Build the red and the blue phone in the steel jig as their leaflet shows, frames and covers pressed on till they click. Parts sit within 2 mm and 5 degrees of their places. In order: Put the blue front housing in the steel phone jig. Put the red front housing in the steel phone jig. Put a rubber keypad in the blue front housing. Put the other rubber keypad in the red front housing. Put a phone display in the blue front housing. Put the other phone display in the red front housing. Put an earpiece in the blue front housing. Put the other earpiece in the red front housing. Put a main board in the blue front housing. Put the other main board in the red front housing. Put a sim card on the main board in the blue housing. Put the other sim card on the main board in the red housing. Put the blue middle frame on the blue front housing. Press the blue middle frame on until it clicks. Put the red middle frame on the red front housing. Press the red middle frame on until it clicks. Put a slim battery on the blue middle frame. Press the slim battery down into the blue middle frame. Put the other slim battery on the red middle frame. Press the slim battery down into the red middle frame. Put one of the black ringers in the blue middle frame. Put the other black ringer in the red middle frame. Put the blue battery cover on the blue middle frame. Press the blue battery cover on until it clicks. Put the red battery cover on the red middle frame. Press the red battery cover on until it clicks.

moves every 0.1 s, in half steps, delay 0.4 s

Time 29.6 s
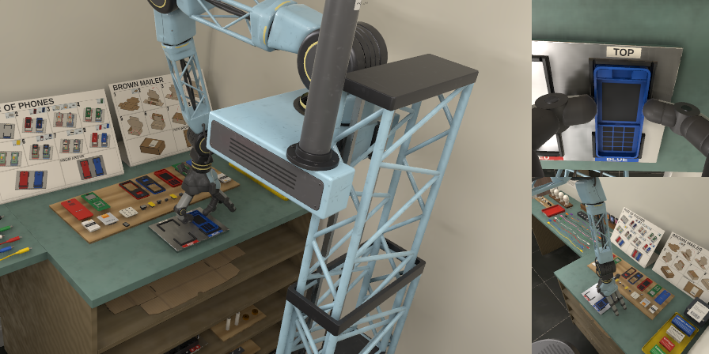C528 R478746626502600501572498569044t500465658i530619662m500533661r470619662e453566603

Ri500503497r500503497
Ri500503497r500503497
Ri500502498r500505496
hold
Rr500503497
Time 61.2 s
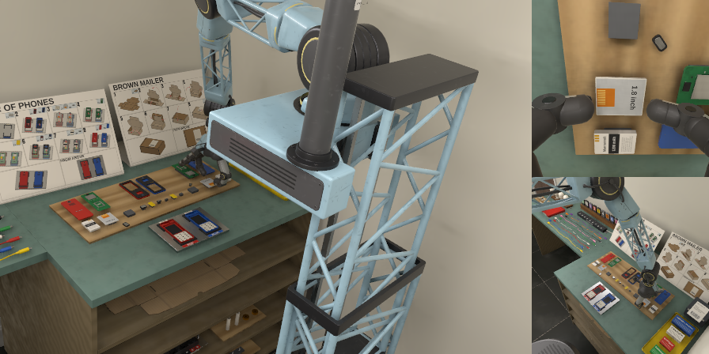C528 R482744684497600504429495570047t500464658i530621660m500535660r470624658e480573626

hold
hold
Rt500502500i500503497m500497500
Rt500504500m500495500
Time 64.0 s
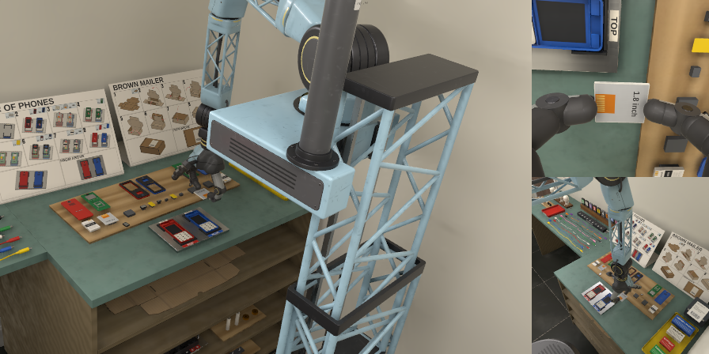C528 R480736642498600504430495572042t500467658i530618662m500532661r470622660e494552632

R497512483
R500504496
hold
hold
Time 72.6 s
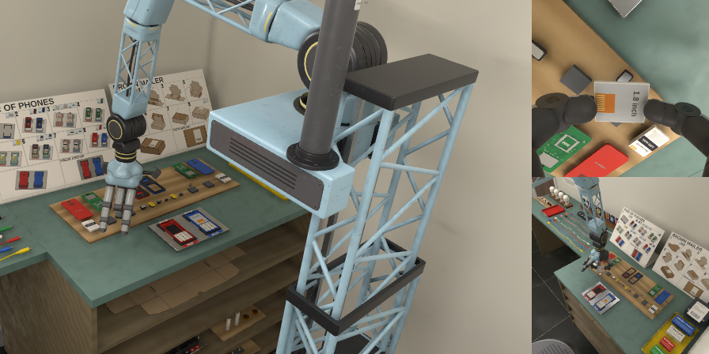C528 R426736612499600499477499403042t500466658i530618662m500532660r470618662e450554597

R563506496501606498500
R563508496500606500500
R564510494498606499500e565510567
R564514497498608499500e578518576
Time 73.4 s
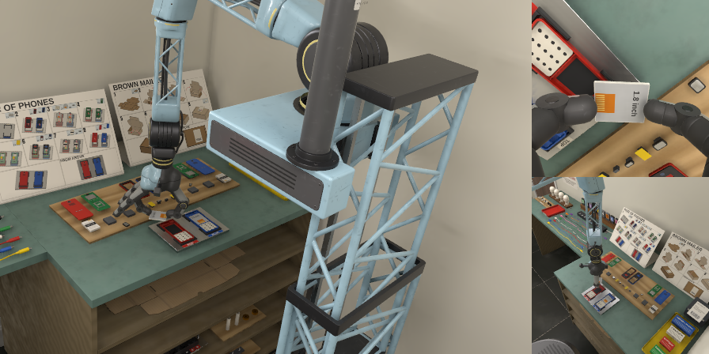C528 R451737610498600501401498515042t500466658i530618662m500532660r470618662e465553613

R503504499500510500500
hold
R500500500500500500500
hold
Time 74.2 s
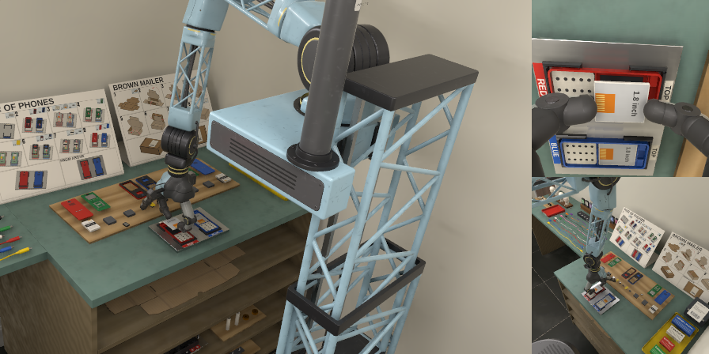C528 R462742609500600502431498573042t500466658i530618662m500532660r470618662e479559625

R499510502
R502504501
R499502497
R499502497
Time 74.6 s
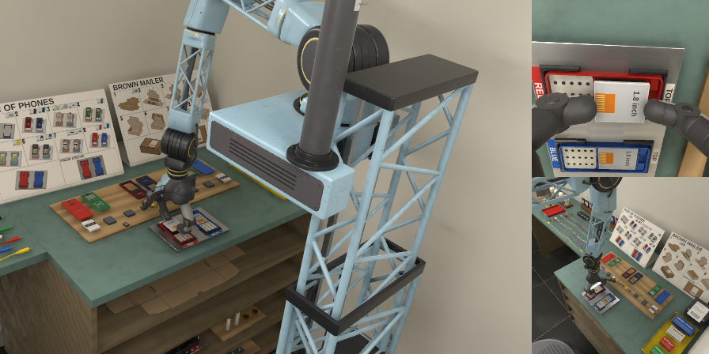C528 R461744609499600503431498573042t500466658i530618662m500532660r470618662e481562626

hold
hold
hold
Rm500498500
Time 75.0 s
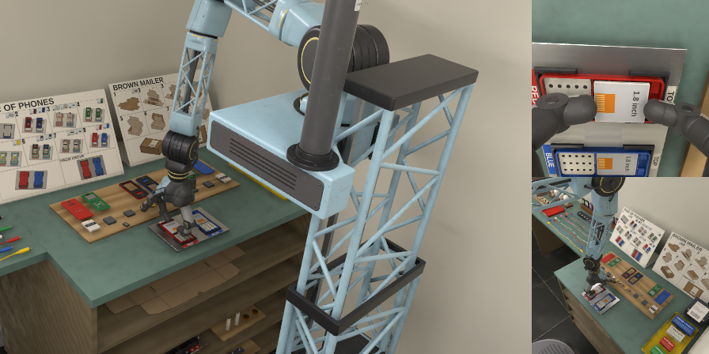C528 R461745609498600503431497573042t500466658i530618662m500532660r470618662e482563627

Rt500501500m500499500
Rt500499500m500501500
hold
Rt500498500m500502500
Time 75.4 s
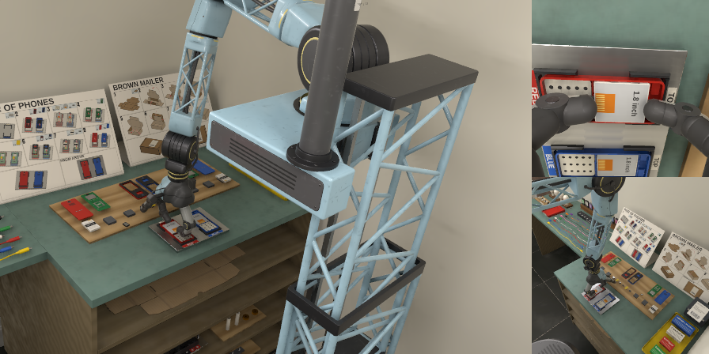C528 R461745609498600503431497573042t500466658i530618662m500532660r470618662e482564627

Rt500497500i500503498m500502500r500503498
Ri500504496r500504496
Ri500505496r500504496
Rr500502498
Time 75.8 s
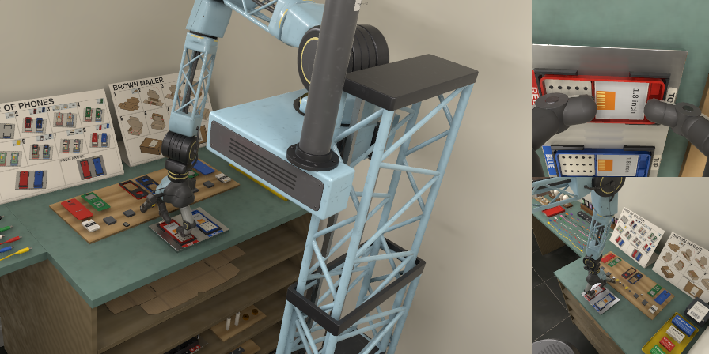C528 R461745609498600503431497573044t500466658i530618662m500533660r470618662e482564627

Ri500505496r500503497
Ri500503497r500503497
Rr500503497
Ri500502498r500506495
R500498500t500501500i500502498m500499500
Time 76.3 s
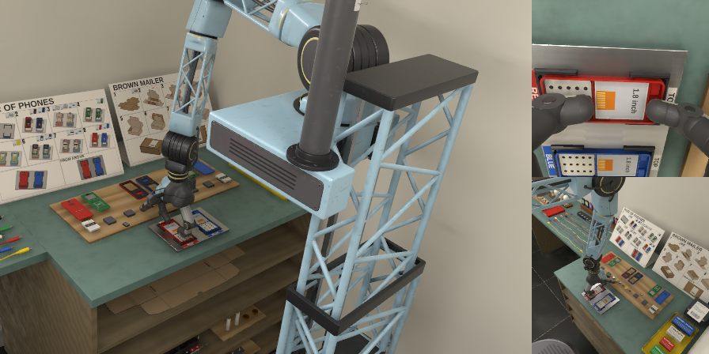C528 R461745609498600503431497573047t500464658i530623659m500534660r470619662e482564627

R500488500t500504500m500496500
R500476504500498500500t500508500m500492500r500503497
R502468523500494500500t500510500i500503497m500490500
R504466549500490500500t500510500m500488500
R507470580501484498500t500510500m500495500
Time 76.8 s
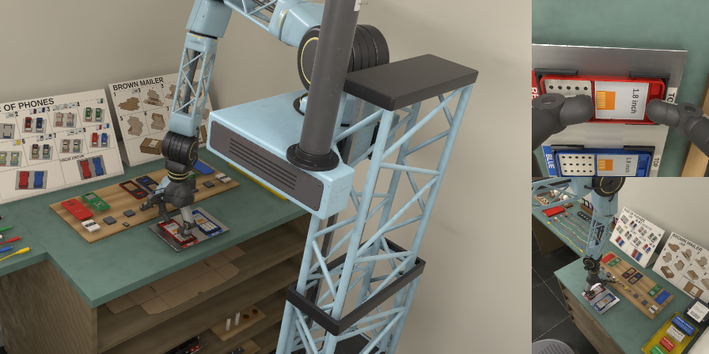C528 R461745609498600503431497573047t500464658i530622660m500534660r470623659e482563627

R507476602500480500500t500502500m500495500
R506484613500478500500t500501500
R508488616500478500500t500501499
R509494615501478498500t500503499
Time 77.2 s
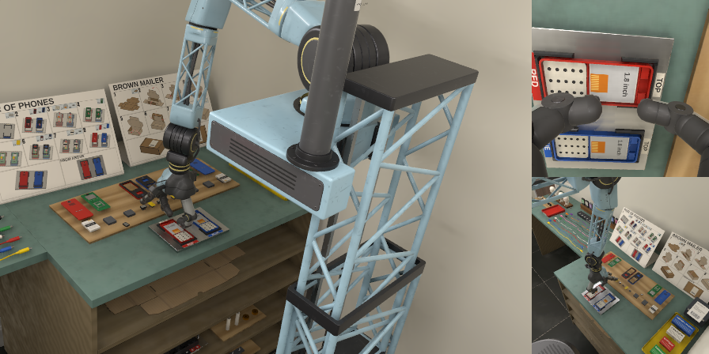C528 R462739616498600503427497569025t500474658i530621660m500522661r470621660e478554624

R511498615501480498500t500503498i500502498m500492497r500502498e472522484
R509504615501480498500t500501500i500504496m500499500r500504496
R508508616500478500500t500502499i500504496m500497498r500504497
R509516615502478501500t500501501i500503497m500503501r500505496
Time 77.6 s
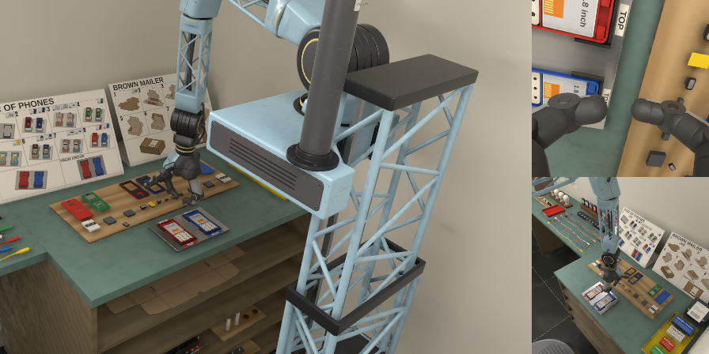C528 R463735639498600502417497556020t500476658i530621660m500519660r470621660e472553618

R509520610502480501500i500503497
R508524587502484501500i500503497
R504526558502488501500i500503497
R501516530502492501500i500503497
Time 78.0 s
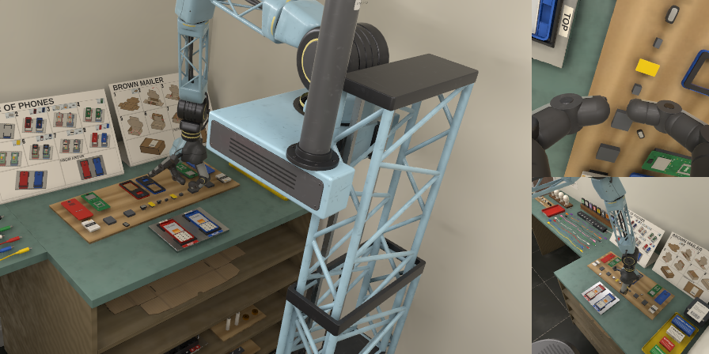C528 R465736663498600501410498543014t500479657i530620661m500516659r470622659e470562619

R500506509i500503497
R500500500i500504497
hold
R500502500
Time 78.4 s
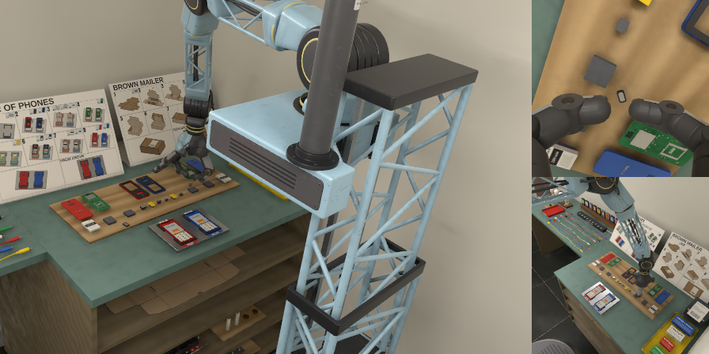C528 R466741679498600501405498532016t500479658i530618663m500518660r470623658e474572622

R500516500i500505496
R500530500i500505496
R501530498i500504496
R500520500
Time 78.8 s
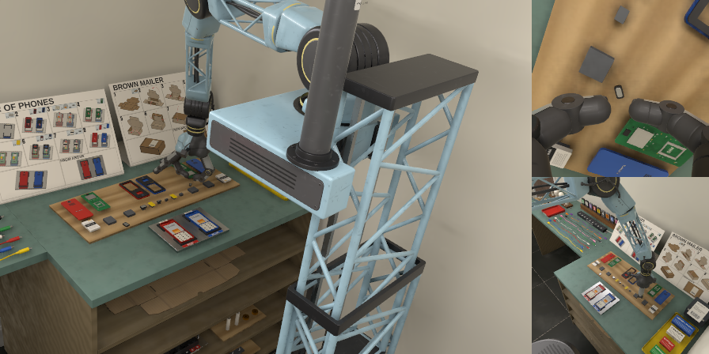C528 R466741680498600502405497532016t500479658i530619662m500518660r470623658e474572623

R500512500i500503497
R500508500i500503497
R500506500
hold
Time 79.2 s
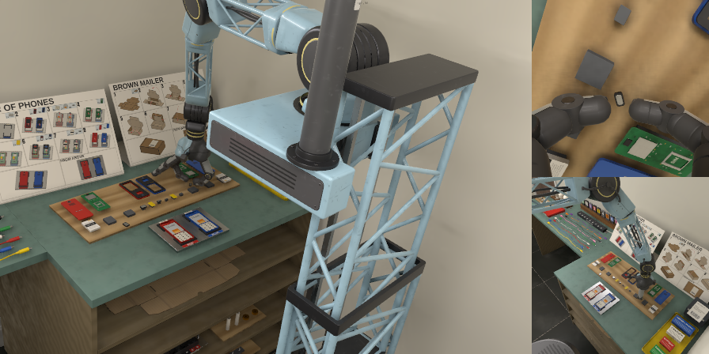C528 R466747680498600501405498532016t500479658i530622659m500518660r470623658e474577623

hold
R500502500t500503500m500497500
Rt500505500m500495500
hold
R500500500t500504500m500495500
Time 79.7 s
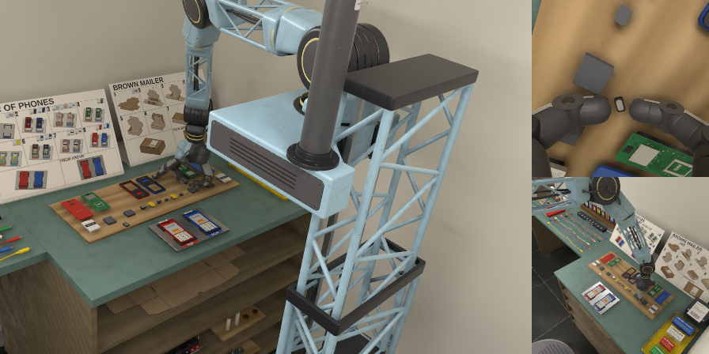C528 R466748680498600502405498532015t500479658i530621661m500518660r470623658e474578623

Rt500503500m500495500
Rt500503500m500495500
Rt500504500m500495500
Rt500499500m500499500
Ri500503497m500498499r500500499
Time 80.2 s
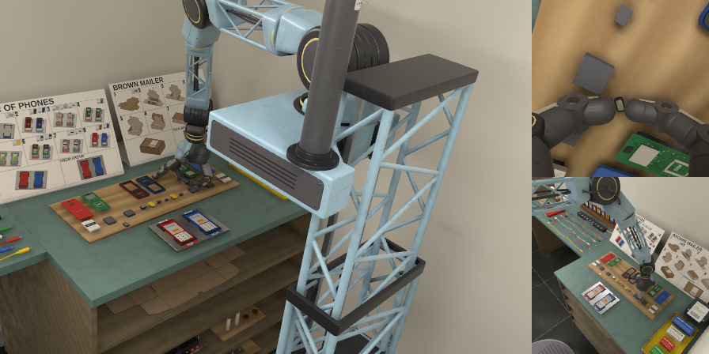C528 R466748680498600502405497532005t500484658i530621661m500513660r470623658e475578623

Rt500500499i500502498r500499501
Rt500501500i500501499m500498499r500499501
hold
hold
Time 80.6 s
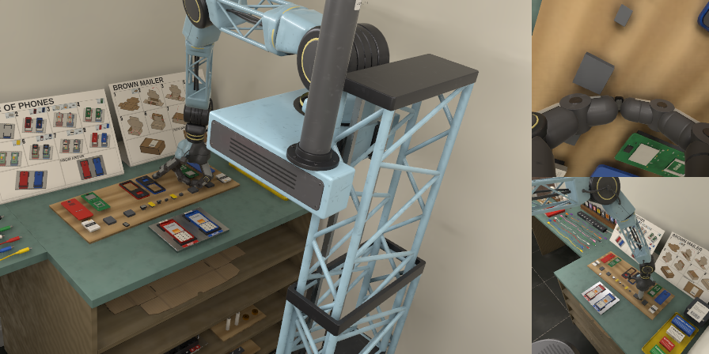C528 R466748680498600502405497532002t500485658i530620661m500510661r470623659e475578623

hold
R500488500
R501474498500502500500e493474496
R501460485500508500500
R504458466500514500500
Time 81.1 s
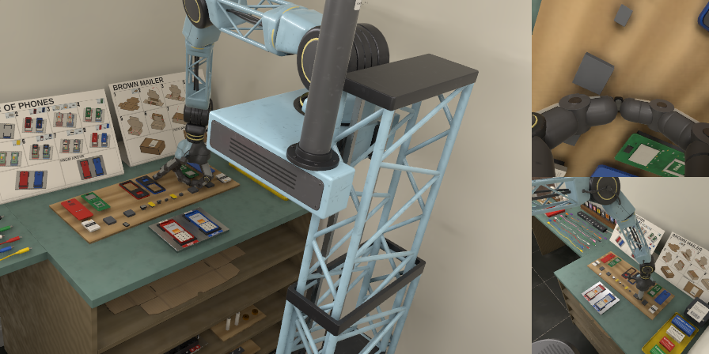C528 R466748680498600502405497532002t500485658i530618663m500510660r470621660e475578623

R506460440500518500500
R512466419500522500500
R512474405500526500500
R513484403500526500500
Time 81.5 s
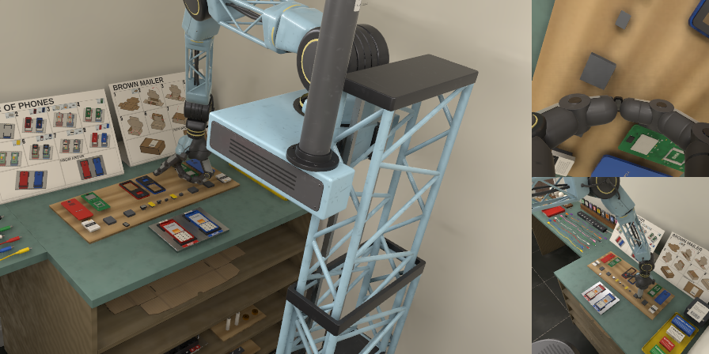C528 R467741677498600502407497537001t500485658i530618663m500510660r470622660e473569622

R512496401499526502500
R514504402497526501500
R514514402497526501500
R510520409500524500500
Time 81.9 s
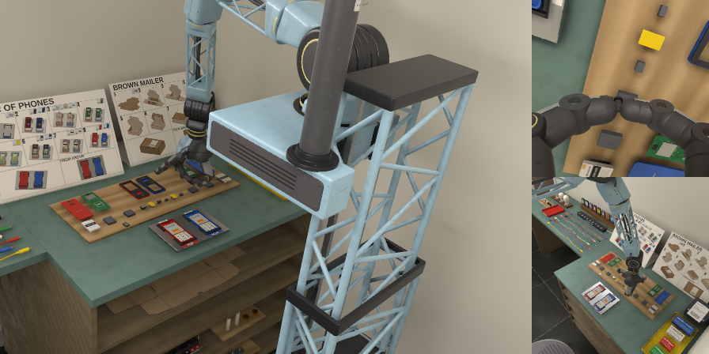C528 R469736658498600503415496552001t500485658i530618663m500510660r470622660e475556621

R509526428500520500500e557524538
R507526452497514501500
R503518477499508502500
R500508491
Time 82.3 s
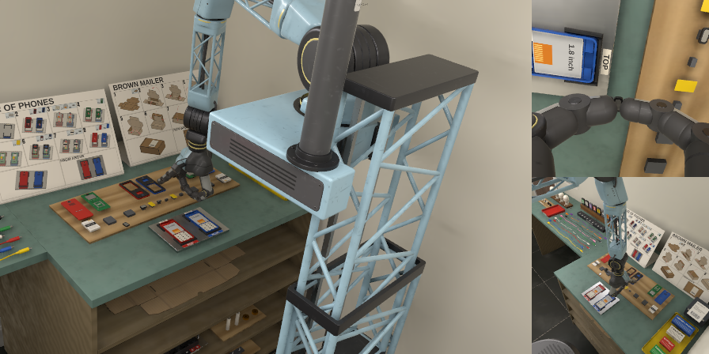C528 R472738639498600504426496567001t500485658i530618663m500510660r470622660e484554627

hold
R500500500498500499500
hold
hold
